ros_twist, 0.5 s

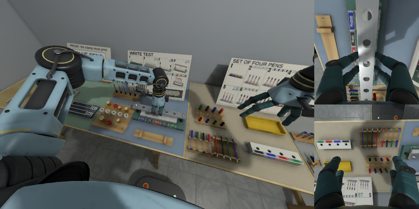R 435 -293 255, 0 0 -100, 0 100 0, 112, tips 19 -66 131, 19 66 131, -19 66 131, -19 -66 131. L 478 105 84, 0 0 -100, 100 1 0, 28, tips 19 22 130, 19 -22 130, -19 -22 130, -19 22 130. Base. Head 15 50. Camera 128 19 568, 62 17 -77, 26 -97 0

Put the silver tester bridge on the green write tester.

right_twist: {linear: {x: 0.000, y: 0.000, z: 0.000}, angular: {x: 0.00, y: 0.00, z: 0.00}}
right_gripper: {position: 0.112}
right_thumb: {thumb_x: 0.000, thumb_y: 0.000, thumb_z: 0.000}
right_index: {index_x: 0.000, index_y: 0.000, index_z: 0.000}
right_middle: {middle_x: 0.000, middle_y: 0.000, middle_z: 0.000}
right_ring: {ring_x: 0.000, ring_y: 0.000, ring_z: 0.000}
left_twist: {linear: {x: 0.007, y: 0.002, z: 0.007}, angular: {x: 0.00, y: 0.00, z: 0.00}}
left_gripper: {position: 0.013}
left_thumb: {thumb_x: 0.000, thumb_y: 0.000, thumb_z: 0.000}
left_index: {index_x: 0.000, index_y: 0.000, index_z: 0.000}
left_middle: {middle_x: 0.000, middle_y: 0.000, middle_z: 0.000}
left_ring: {ring_x: 0.000, ring_y: 0.000, ring_z: 0.000}
cmd_vel: {linear: {x: 0.000, y: 0.000}, angular: {z: 0.000}}
head: {pan: 0.00, tilt: 0.00}
